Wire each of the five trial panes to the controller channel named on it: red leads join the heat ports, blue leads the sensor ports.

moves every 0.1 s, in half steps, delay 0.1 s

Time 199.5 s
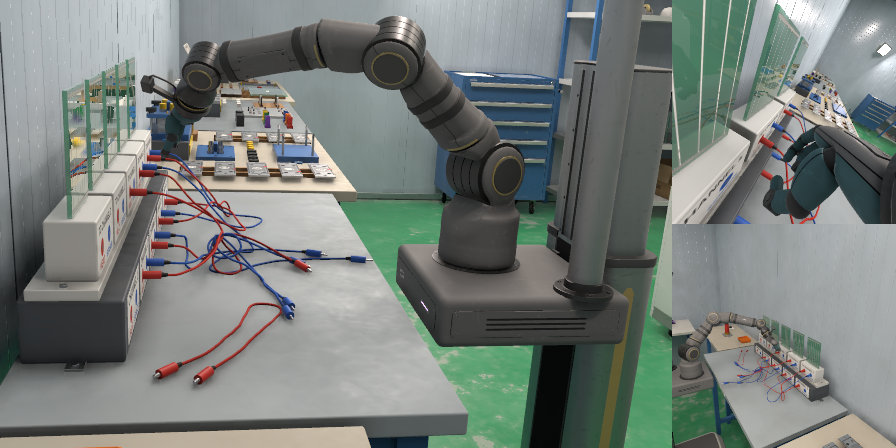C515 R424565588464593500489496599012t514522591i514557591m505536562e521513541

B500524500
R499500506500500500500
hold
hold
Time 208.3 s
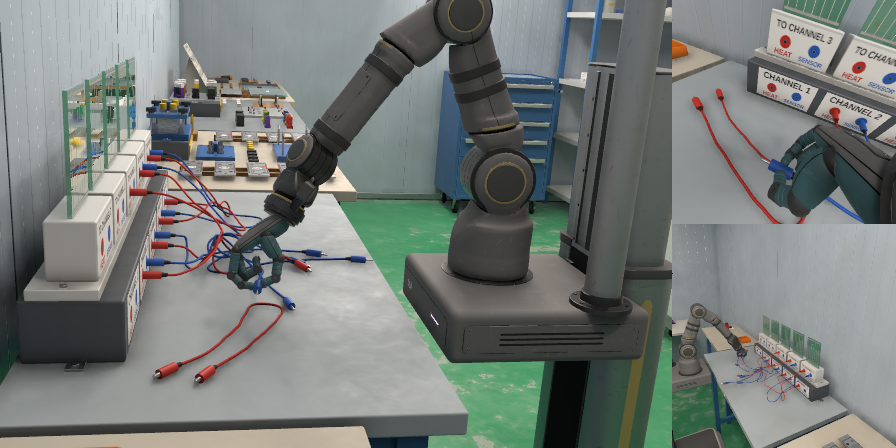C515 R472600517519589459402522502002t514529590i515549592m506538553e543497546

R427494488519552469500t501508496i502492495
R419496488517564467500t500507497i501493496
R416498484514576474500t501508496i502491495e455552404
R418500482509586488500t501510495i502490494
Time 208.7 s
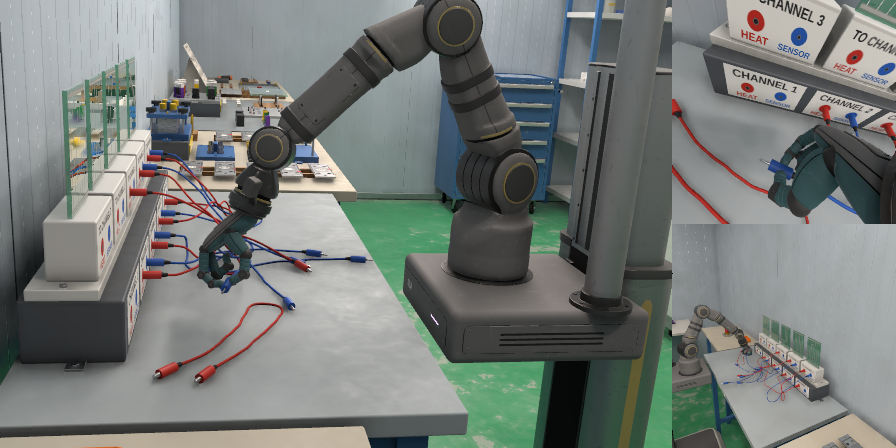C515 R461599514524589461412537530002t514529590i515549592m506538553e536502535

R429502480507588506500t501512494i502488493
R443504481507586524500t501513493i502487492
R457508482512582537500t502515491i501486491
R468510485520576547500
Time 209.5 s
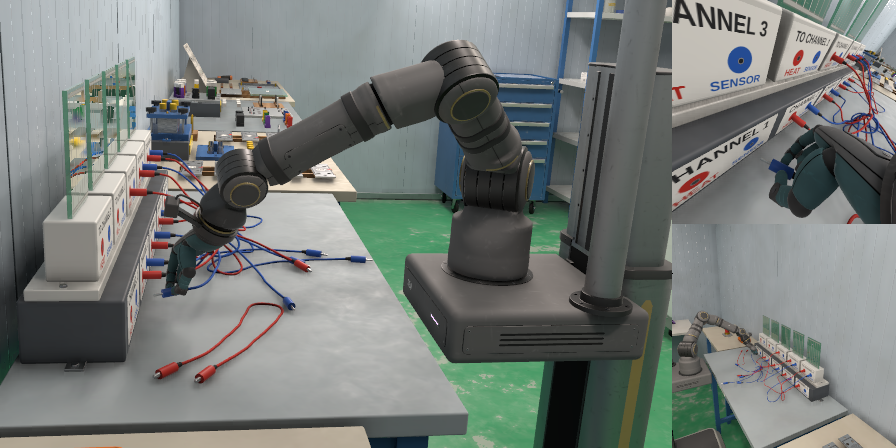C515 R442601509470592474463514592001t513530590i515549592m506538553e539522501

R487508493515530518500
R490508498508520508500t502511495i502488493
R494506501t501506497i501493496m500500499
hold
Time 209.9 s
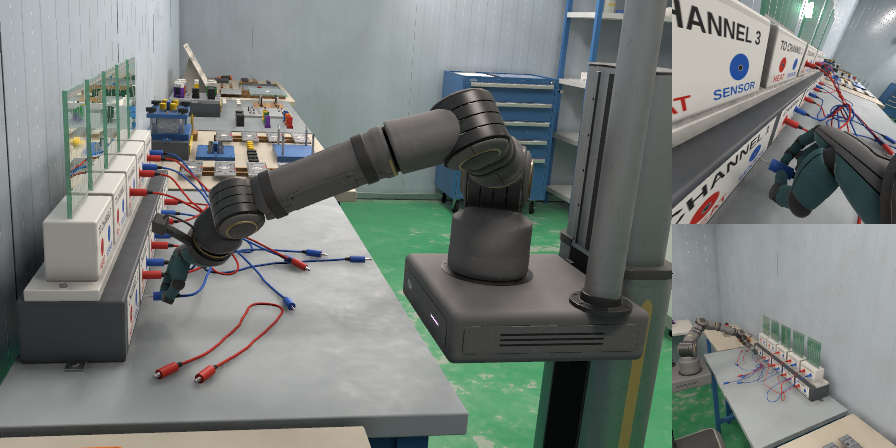C515 R440603508455589492482500598001t513529590i518549592m506538553e541535493

hold
hold
R497500503500510498500
R497500503501518496500
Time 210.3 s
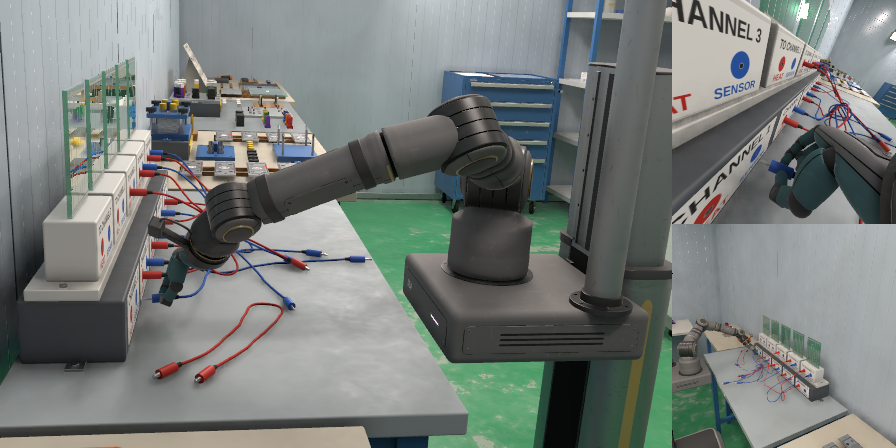C515 R439603508455589493483500599002t512529590i515549592m506538552e540536493

R497500503501526496500
R497502503501528496500
R493500503
R489500502500512498500
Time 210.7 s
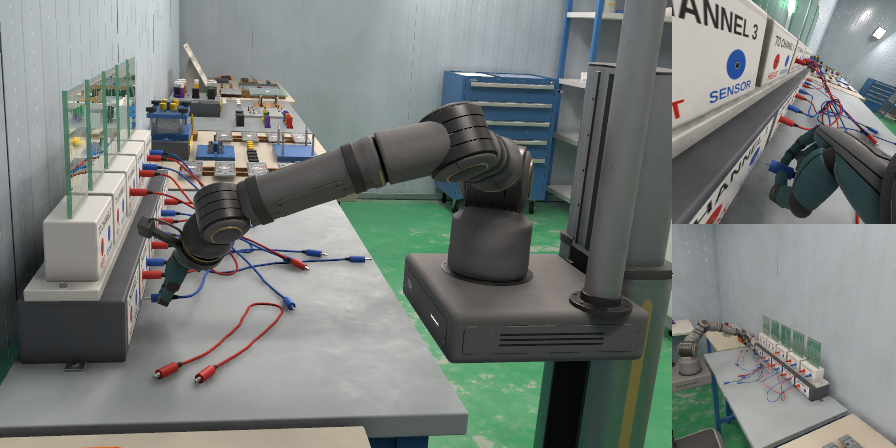C515 R439603508456590498495499600002t512529590i515549592m506538552e537538493

R486498499
R486498499
R486498497
R490498498
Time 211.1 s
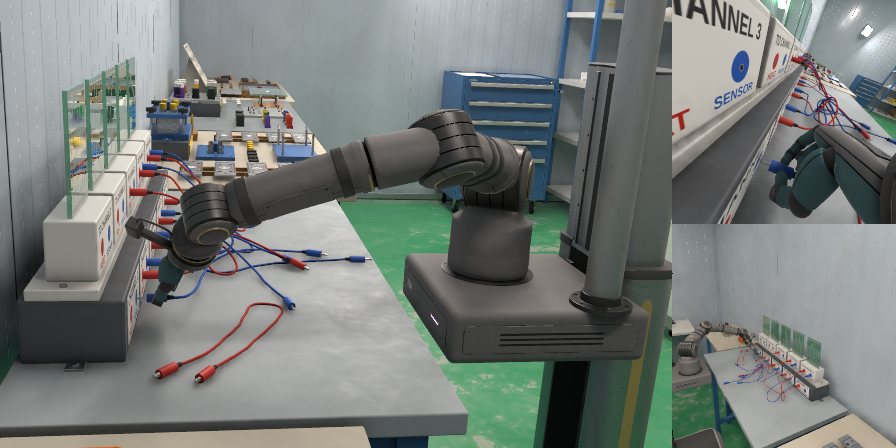C515 R437603508457590501500499600002t512529590i515549592m506538552e534541494

Rt502508496i502491494m500500501
Rt502509496i502489493
Rt502506498i502492496
Rt502507497i502491495
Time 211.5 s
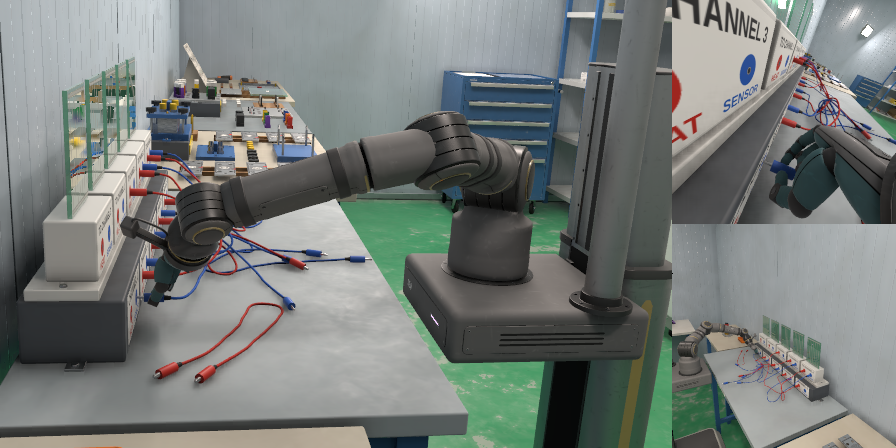C515 R436603508457590501500499600002t512529590i515549592m506538552e533541494

Rt502506497i502492495
Rt502508496i502491494
Rt502509496i502490494
R494500501490500498500t502513494i501487492
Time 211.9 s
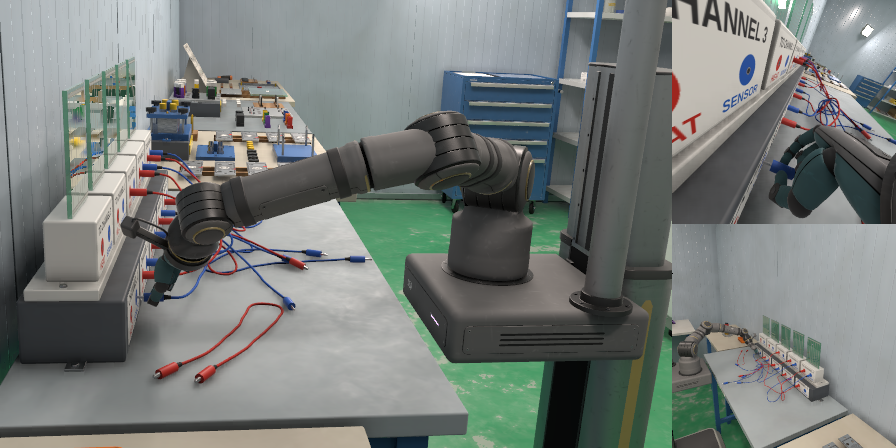C515 R436603508457590501500499600002t513529590i516549592m506538553e533541494

R484500501473498494500t503515492i501485491
R476498499453498490500t503517490i500484489
R477498501439498489500i502482487
R485498503449498491500t505517490
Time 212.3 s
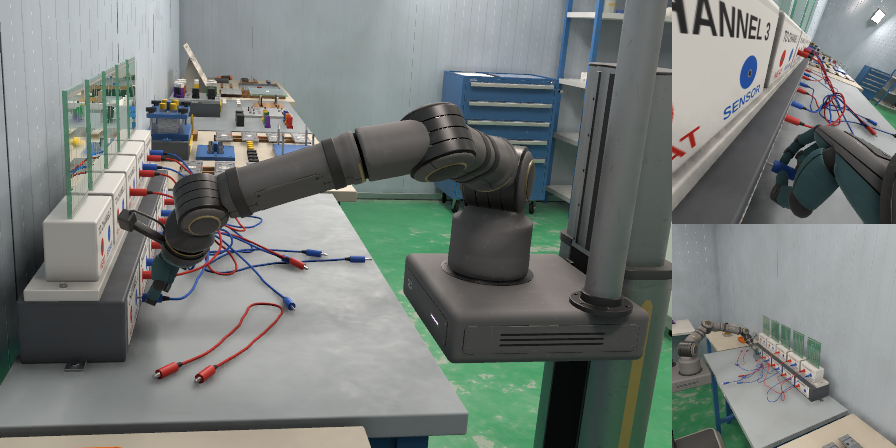C515 R435603507459591490500511599001t511530590i516549592m506538553e531538497

R488498499488498499500
R490500498530500504500
R491500494559500509500
R491500496554500508500
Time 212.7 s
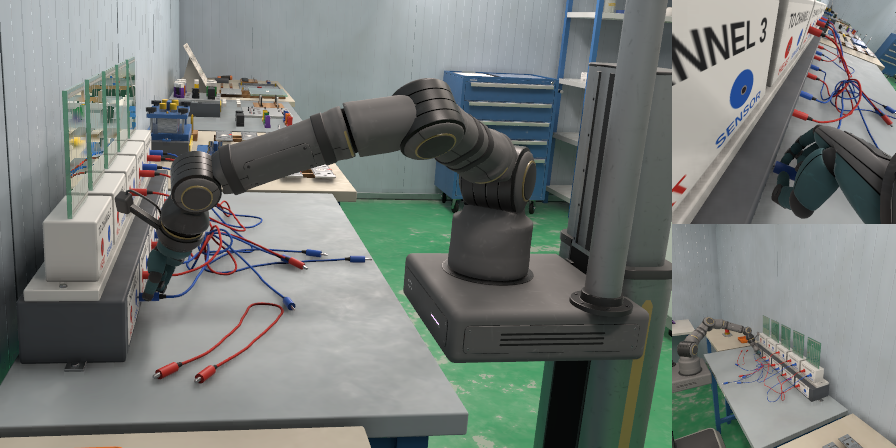C515 R434603507462590478500524597001t510530589i515549592m506538553e528533501

R492500498514500503500
R491498502470500496500
R491498504441500491500
R491498502446500492500
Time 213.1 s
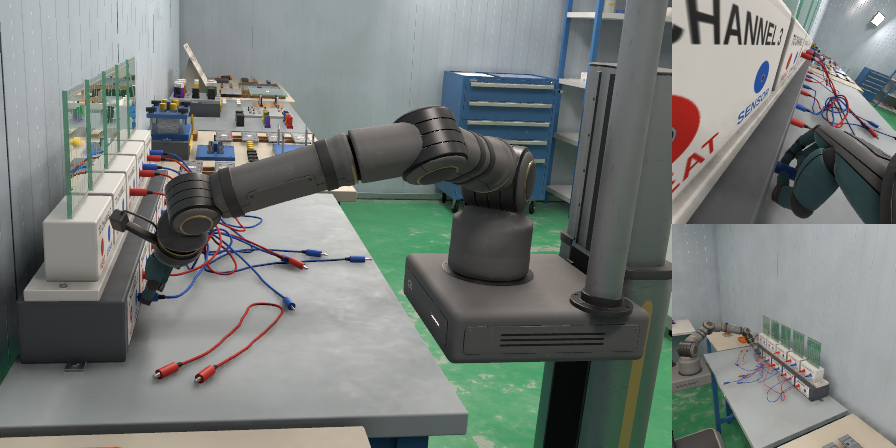C515 R433603507460591491500509600001t510530589i515549592m506538553e529539498

R492498500486500499500
R492498498530500504500
R491498496558498508500
R491498494561500509500
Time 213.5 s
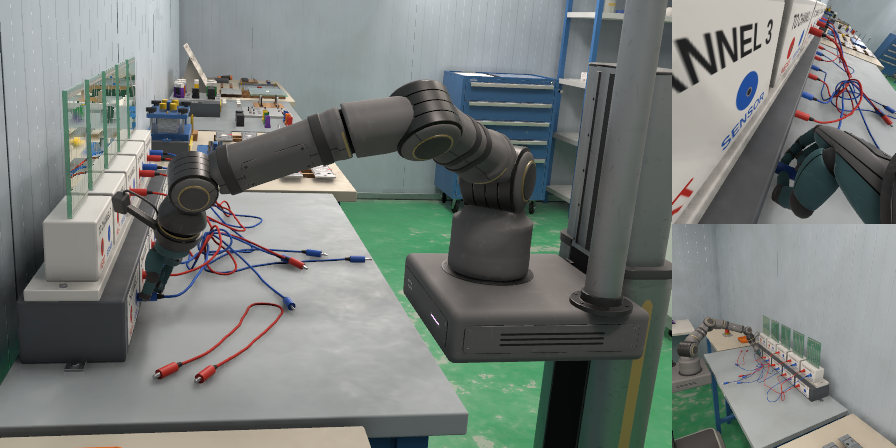C515 R433603507462590478500524597001t510530589i515549592m506538553e528534501

R491498496543500507500
R494498499
R498498502
R502498502
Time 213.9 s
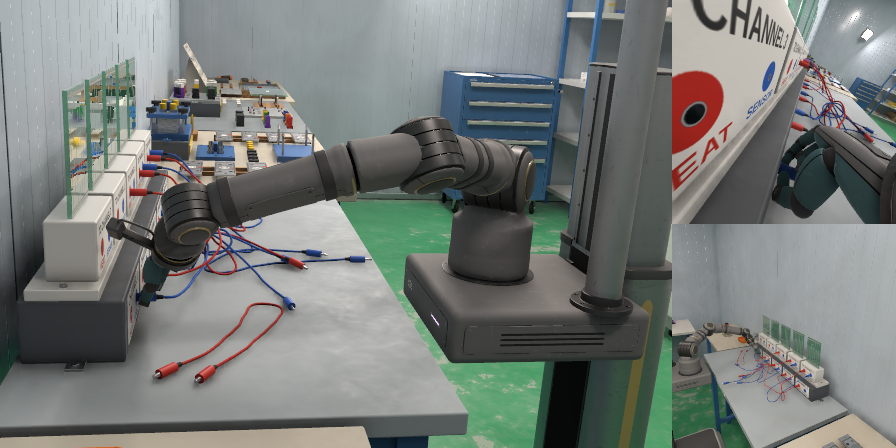C515 R433603507458591503500497600001t510530589i515549592m506538553e528544497

hold
hold
Rt507517490
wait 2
Rt506515492i504484489
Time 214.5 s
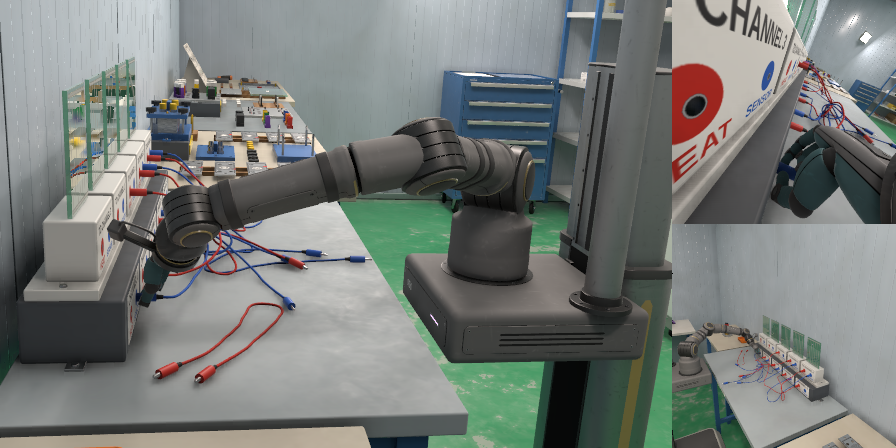C515 R433603507458591503500496600001t511530590i515549592m506538553e529544496

R502498502500500500500t502506497i501493496
Rt500499500i500501500
Rt500499500
R502494502498494500500t500498500i500502500e510496494
R503488503497488497500t500498500i500502500
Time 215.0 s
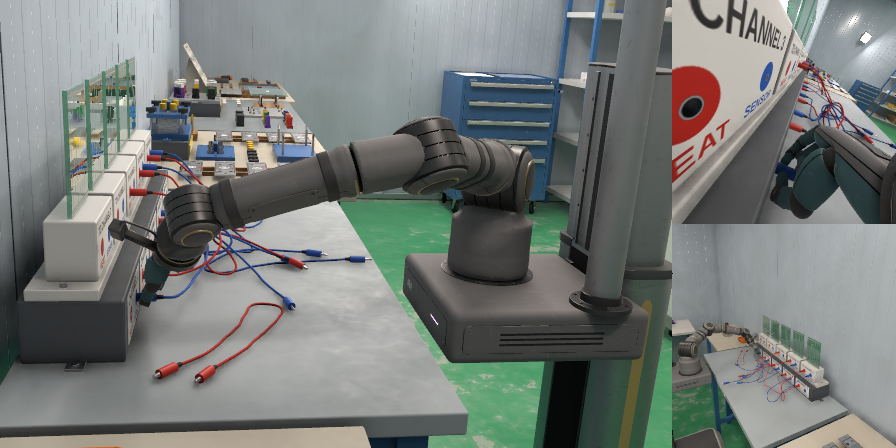C515 R433603507458591503499496600003t511529590i515551592m506538553e530543496

R509478506489476494500t500495500i499505500
R516470512482466488500t501495500m500499504
R522466519472454480500t502497501m500500505
R527464524467444472500t504502501i501496500m500499509
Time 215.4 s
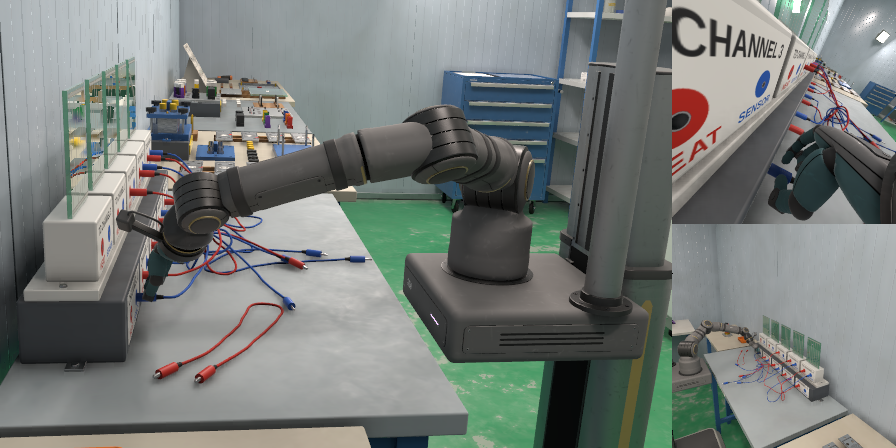C515 R435600508462592492486503599010t511524590i514555592m506537555e534533497

R530466529465436464500t503504501i501494500
R532466532468430460500t502504500
R534466532474426462500t500503500i500495500
R538466533479420467500
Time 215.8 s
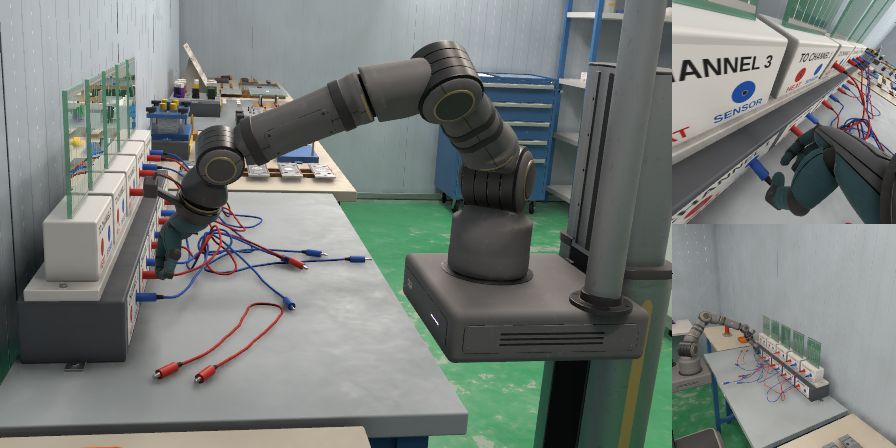C515 R441595511488593465456526586003t515527591i515550592m506537562e533515513

R544470534487416477500
R550474535492412488500t500503500
R554480536495412503500
R557484539494414517500t501501498i501498498
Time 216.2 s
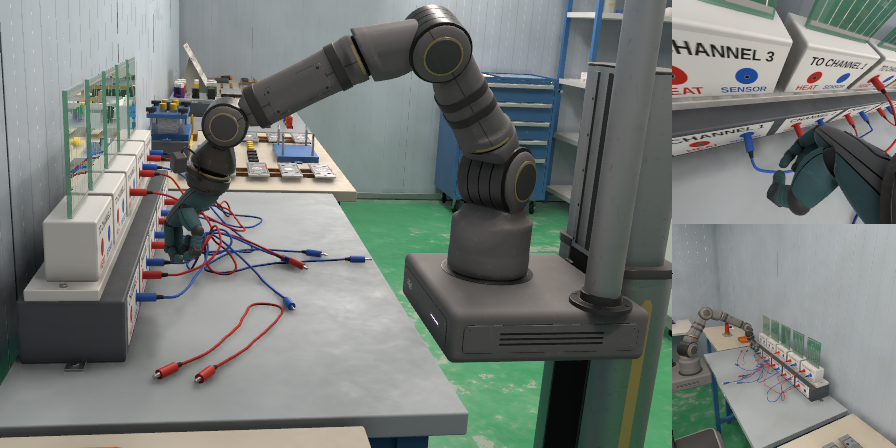C515 R448590516515590459430539560001t514529591i515548592m506537562e533507525

R557490539489418530500t501506496i502493495m500500498
R559494539483424539500t500501500i500501500m499500500
R557500539478430542500i499502501
R557504539475436542500m500500501
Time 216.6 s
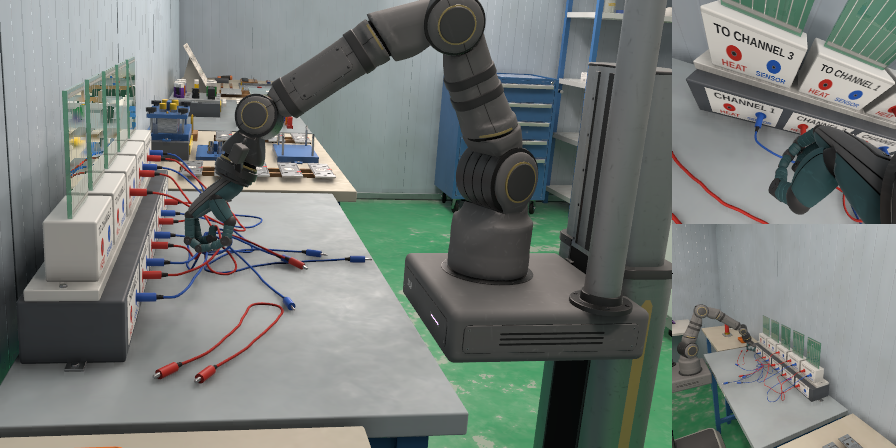C515 R458588522520591463405527514000t515533589i516545590m505537562e542498542

R558512543469438538500
R561520548466438536500
R568534554470450526500
R578548556476466515500
